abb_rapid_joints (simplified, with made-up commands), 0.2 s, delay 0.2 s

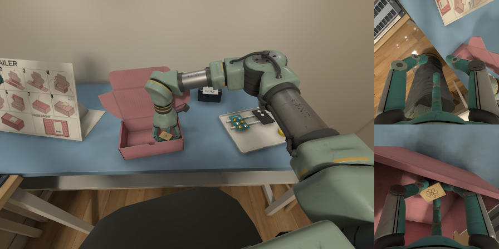R joints 95 17 -106 90 -112 91 59, 515 -50 21, 0 0 -100, -97 25 0, 34, tips 0 -27 146, 19 11 146, -22 13 147. L joints 148 47 -123 98 -95 111 -14, 460 298 344, 17 0 -99, 92 -34 16, 44, tips 0 30 147, 25 -15 147, -26 -15 147. Torso joints 256. Base. Head -15 46. Camera 104 -20 512, 67 -18 -72, -26 -97 0
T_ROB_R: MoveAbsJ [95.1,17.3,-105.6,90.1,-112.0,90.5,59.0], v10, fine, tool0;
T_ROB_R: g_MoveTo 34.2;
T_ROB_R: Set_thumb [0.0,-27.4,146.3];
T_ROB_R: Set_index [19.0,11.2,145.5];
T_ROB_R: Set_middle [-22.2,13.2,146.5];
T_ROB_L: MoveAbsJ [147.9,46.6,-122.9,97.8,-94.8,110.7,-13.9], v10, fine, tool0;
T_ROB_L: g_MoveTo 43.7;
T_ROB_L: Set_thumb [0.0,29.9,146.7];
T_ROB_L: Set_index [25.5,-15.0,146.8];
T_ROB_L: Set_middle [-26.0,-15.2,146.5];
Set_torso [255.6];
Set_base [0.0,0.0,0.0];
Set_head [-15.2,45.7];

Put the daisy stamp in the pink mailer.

T_ROB_R: MoveAbsJ [94.8,17.3,-105.7,90.2,-112.3,90.2,59.4], v10, fine, tool0;
T_ROB_R: g_MoveTo 31.5;
T_ROB_R: Set_thumb [0.0,-26.9,145.8];
T_ROB_R: Set_index [19.1,11.1,145.4];
T_ROB_R: Set_middle [-21.7,12.2,146.0];
T_ROB_L: g_MoveTo 44.1;
T_ROB_L: Set_index [26.2,-15.2,146.8];
T_ROB_L: Set_middle [-26.6,-15.1,146.8];
